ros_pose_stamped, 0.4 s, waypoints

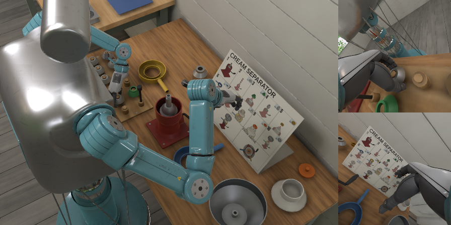R 480 -207 290, 0 0 -100, 100 0 0, 96, tips 15 -12 123, 21 106 124, 4 106 125. L 268 251 21, -1 -1 -100, 72 70 -2, 57, tips 16 -11 125, 21 -83 125, 4 -83 125. Base. Camera -68 -804 1333, 30 53 -80, 86 -51 -1
right_pose: {position: {x: 0.4799, y: -0.2067, z: 0.2902}, orientation: {x: -0.707, y: -0.707, z: 0.000, w: 0.000}}
right_gripper: {position: 0.0960}
right_thumb: {thumb_x: 0.0150, thumb_y: -0.0120, thumb_z: 0.1231}
right_index: {index_x: 0.0212, index_y: 0.1056, index_z: 0.1243}
right_middle: {middle_x: 0.0040, middle_y: 0.1063, middle_z: 0.1253}
left_pose: {position: {x: 0.2675, y: 0.2514, z: 0.0215}, orientation: {x: -0.389, y: -0.921, z: 0.008, w: 0.004}}
left_gripper: {position: 0.0568}
left_thumb: {thumb_x: 0.0156, thumb_y: -0.0108, thumb_z: 0.1246}
left_index: {index_x: 0.0213, index_y: -0.0826, index_z: 0.1253}
left_middle: {middle_x: 0.0044, middle_y: -0.0828, middle_z: 0.1252}
base: {forward: 0.0000, left: 0.0000, turn_left: 0.000}

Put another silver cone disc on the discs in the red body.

right_pose: {position: {x: 0.4799, y: -0.2068, z: 0.2902}, orientation: {x: -0.707, y: -0.707, z: 0.000, w: 0.000}}
left_pose: {position: {x: 0.2682, y: 0.2514, z: 0.0210}, orientation: {x: -0.389, y: -0.921, z: 0.009, w: 0.004}}
left_gripper: {position: 0.0378}
left_thumb: {thumb_x: 0.0153, thumb_y: -0.0161, thumb_z: 0.1247}
left_index: {index_x: 0.0214, index_y: -0.0786, index_z: 0.1253}
left_middle: {middle_x: 0.0044, middle_y: -0.0788, middle_z: 0.1252}
